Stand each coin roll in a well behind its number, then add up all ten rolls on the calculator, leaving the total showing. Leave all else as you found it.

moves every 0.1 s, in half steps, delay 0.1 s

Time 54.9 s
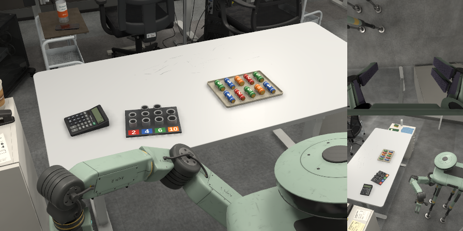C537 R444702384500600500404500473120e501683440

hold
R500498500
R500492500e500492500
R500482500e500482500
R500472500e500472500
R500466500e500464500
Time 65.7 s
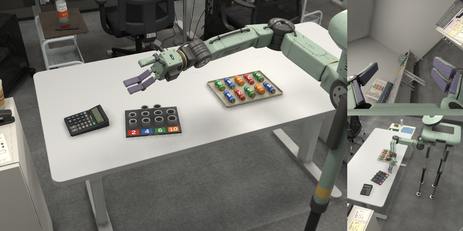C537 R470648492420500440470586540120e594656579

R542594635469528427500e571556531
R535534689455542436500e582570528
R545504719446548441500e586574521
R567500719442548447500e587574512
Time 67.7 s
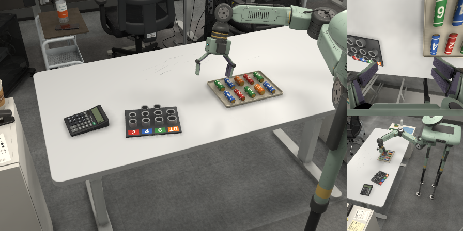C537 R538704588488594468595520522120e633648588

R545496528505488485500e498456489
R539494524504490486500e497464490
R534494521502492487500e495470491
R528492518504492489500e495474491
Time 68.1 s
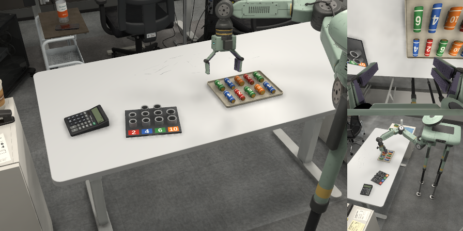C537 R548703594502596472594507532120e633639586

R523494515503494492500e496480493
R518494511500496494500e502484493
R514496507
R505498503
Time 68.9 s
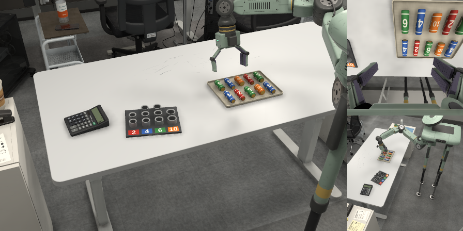C537 R554701598510596474593500537120e633634584

R500514500500500500460e501518507
R500522500500500500460e503528510
R500526500500500500460e502528509
R500530500500500500460
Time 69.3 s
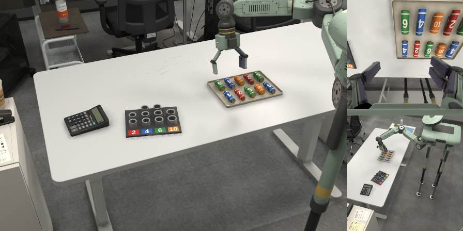C537 R554704598510596474593500537108e633637585

R499530498500500500460
R500532500500500500460
R500534500500500500460
R500534500500500500461
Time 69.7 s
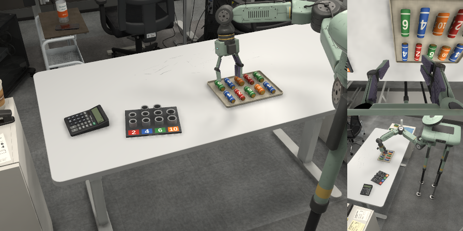C537 R554711598510596474593500537072e633642587

R499528498
R499524498e498506501
R500522500e498504501
R501512502
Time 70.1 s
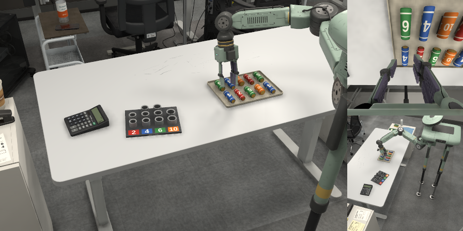C537 R554717598510596474593500537036e633645587

R500504500
hold
hold
hold
R500516500
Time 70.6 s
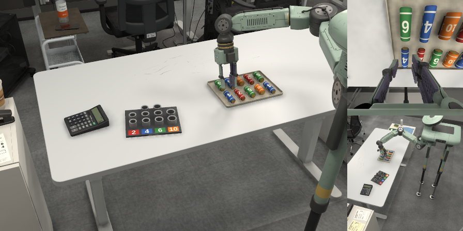C537 R554719598510596474593500537033e633646588

R500532500
R500542500
R500540500e497516503
R498532501
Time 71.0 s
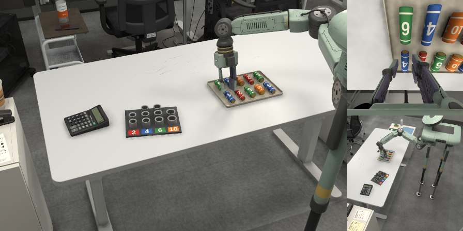C537 R554724598510596474593500537033e632649588

R498518501501502502479
R502510499
R502502499500500500500
R500500500
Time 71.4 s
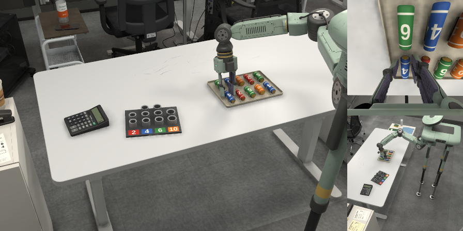C537 R554729598510596474593500536029e632651589

hold
hold
R500498500
R500486500
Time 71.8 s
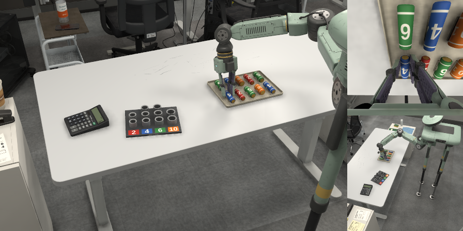C537 R554729598510596474593500536021e632651588

R500470500
R502452499e503470495
R500444500
R500460500
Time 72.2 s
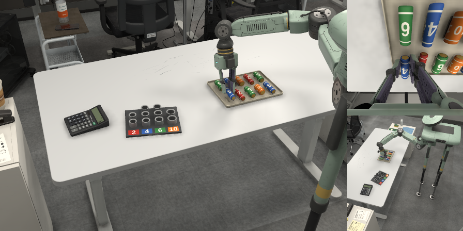C537 R554724598510596474593500536021e633648588

R500486500
hold
hold
R490478495504498502500
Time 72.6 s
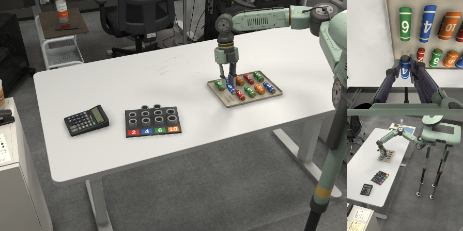C537 R554719598510596474593500536021e633646587

R481458490511498507500
R466454482519496513500e505462490
R455462478526492518500e504460489
R447468475530492519500e503482495
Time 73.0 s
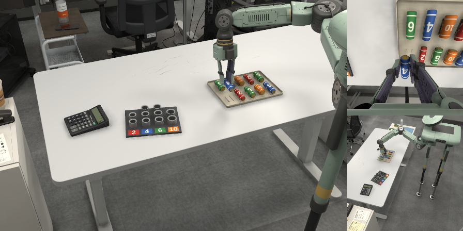C537 R549712596505598482593502538021e634641586

R443472473529492522500e500492497
R443480473528492521500e493494498
R441482471530492519500e486506502
R438484471531492521500
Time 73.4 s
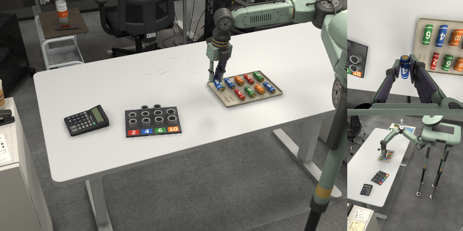C537 R537706590491599505589506545021e633637585

R440486473529492522500
R438488471529492522500e472508501
R440490473530492519500e466518503
R437494472531492521500e458506497
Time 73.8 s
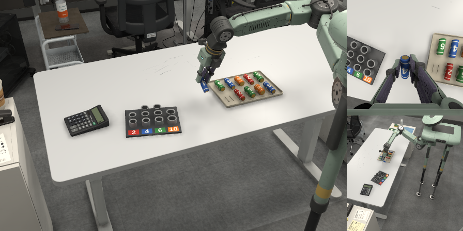C537 R522703583473592529585509552021e626639585

R438494474531492521500e457494492
R438494474531492521500e451494489
R438496477530492519500e448498489
R438500477530492519500e446504489
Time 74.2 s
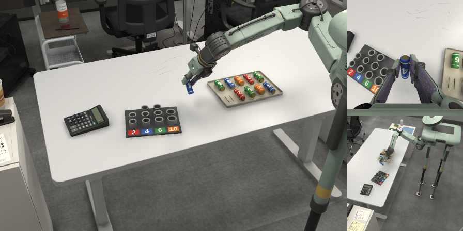C537 R510702578459580545581508558021e618638584

R437500475531492521500e441510487
R437502475531492521500e437516485
R436504478531492521500e436522484
R436506481531492521500e436526481
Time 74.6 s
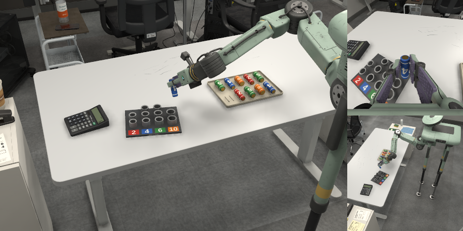C537 R496702573446561558576506565021e605640581

R435510482531492521500e438530480
R434514485530492519500e434538475
R438516490527494519500e438540474
R445520494519496513500
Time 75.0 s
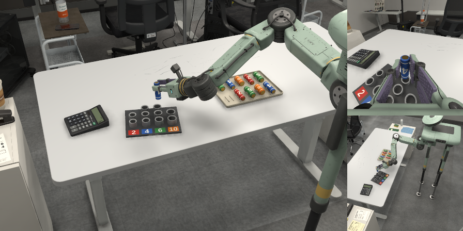C537 R482704569434538565571502570021e591647576

R453522498510498505500
R469518503
R483512504
R494506505
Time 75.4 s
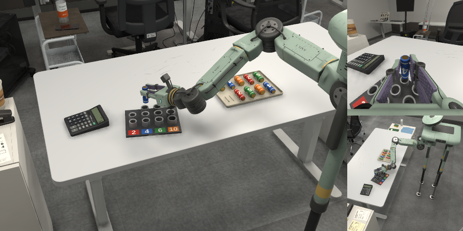C537 R472708568431528567570500572021e582653572

hold
hold
R501498502501500502500
hold
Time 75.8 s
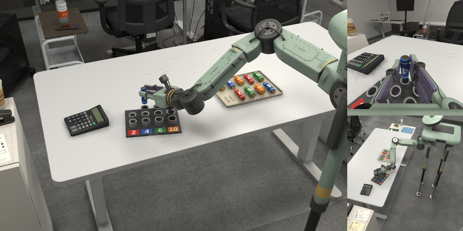C537 R471709568431528567570500572021e582654572

hold
R500500500
hold
R500502500
R500510500
R500518500
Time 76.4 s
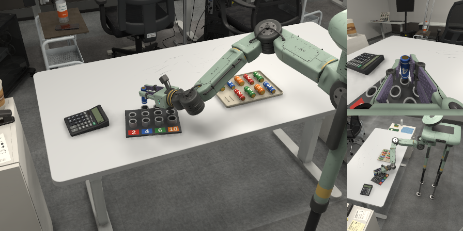C537 R471710568431527567570500572021e582654572

R500520500
R500518500
R500514500
R500514500
